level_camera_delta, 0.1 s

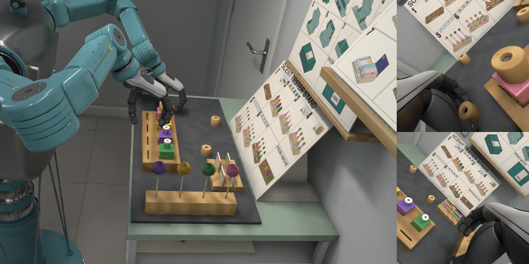R -59 502 860, 0 100 0, 98 0 18, 50, tips 15 14 124, 24 79 125, 7 79 125. L -10 680 1273, 0 100 0, -99 0 -11, 34, tips 15 -21 124, 24 -70 125, 7 -71 125. Base. Camera 715, 7 52 85, 99 -13 0

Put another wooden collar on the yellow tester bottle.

R500500500500500500501t500500500i500500500m500500500 L500502500500500500492t500496500i500505500m500504500
